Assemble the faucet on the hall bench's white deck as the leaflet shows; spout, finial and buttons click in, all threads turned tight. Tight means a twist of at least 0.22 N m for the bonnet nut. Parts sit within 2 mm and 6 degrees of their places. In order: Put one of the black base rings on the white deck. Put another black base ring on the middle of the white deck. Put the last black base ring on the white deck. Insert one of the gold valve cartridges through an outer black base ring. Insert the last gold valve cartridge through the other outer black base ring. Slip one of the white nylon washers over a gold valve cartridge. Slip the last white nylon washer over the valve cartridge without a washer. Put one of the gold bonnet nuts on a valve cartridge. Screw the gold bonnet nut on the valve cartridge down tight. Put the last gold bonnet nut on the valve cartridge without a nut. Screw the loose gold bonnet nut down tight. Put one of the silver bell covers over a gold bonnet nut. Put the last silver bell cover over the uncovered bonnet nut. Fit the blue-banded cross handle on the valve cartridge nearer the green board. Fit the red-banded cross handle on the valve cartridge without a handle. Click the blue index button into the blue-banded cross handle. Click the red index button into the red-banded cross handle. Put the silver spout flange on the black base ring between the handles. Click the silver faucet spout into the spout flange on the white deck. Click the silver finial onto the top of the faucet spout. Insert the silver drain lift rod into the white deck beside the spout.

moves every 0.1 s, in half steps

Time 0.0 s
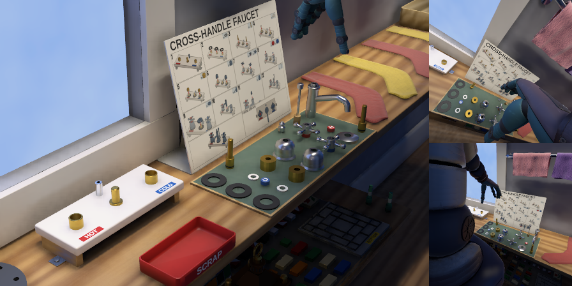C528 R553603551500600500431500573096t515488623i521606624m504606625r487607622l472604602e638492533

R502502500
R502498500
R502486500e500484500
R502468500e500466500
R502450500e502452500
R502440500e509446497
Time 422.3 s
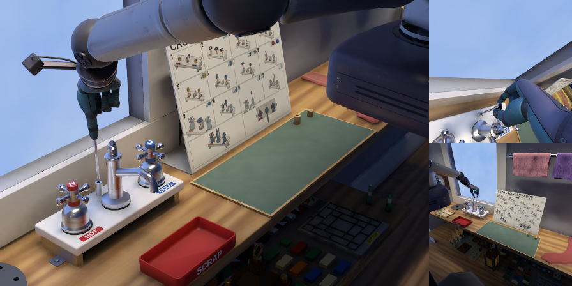C528 R446637518501600501479499598003t515535624i516560625m507546563r490542556l478541551e510549432

R502512498
R502514500
R502514500
R502514500
R502514500
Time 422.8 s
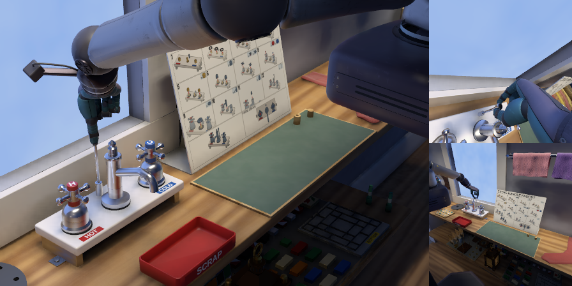C528 R446639518500600501479499598003t515535624i516560625m507546563r490542556l478541551e510551433

R504516501
R504516501
R502514500
R502514500
R502514500
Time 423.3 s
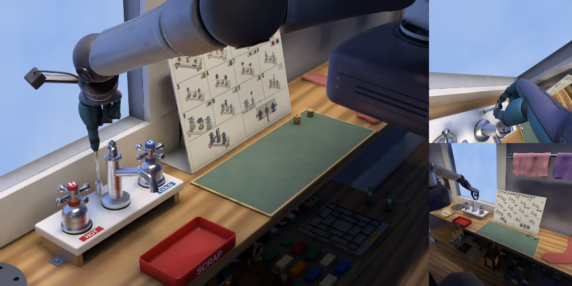C528 R446643518501600501479499598003t515535624i516560625m507546563r490542556l478541551e509553433

R502516500
R502514500
R502512500
R502508500
hold
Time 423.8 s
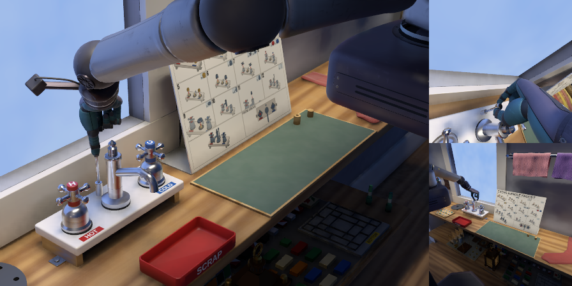C528 R446645518501600501479499598003t515535624i516560625m507546563r490542556l478541551e509555433

hold
Rt502511497i502489497r500501500
Rt501505499i501495499
Rt500499500i500501500r500499500
Rt499497500i499502500r500499500
R502502500t500496500i500504500
Rt500493500i500506500m500500502r500499502l500499502
Rt500495500i500504500m500498506r500499506l500499503
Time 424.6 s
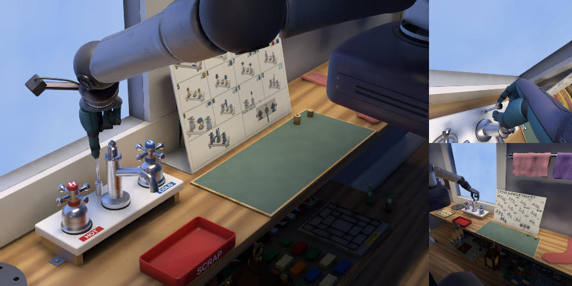C528 R446645518501600501479499598012t515529625i516566626m507545564r490541558l478541552e509555433

Rm499499506
Rm499500506l501499505
R502498500m500500502r500500502
R502496500m500500502r500500502l501499504
R502490500m500500502r500500502l500500502
